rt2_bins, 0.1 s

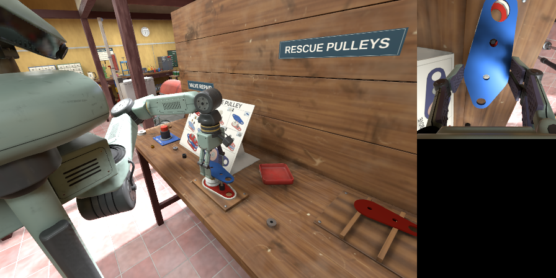R 543 -98 86, 0 1 -100, -99 13 0, 71. Base. Camera 93 -444 467, 71 56 -42, 59 -80 -8

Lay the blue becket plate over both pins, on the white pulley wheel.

0 128 128 125 128 128 128 124 128 128 128
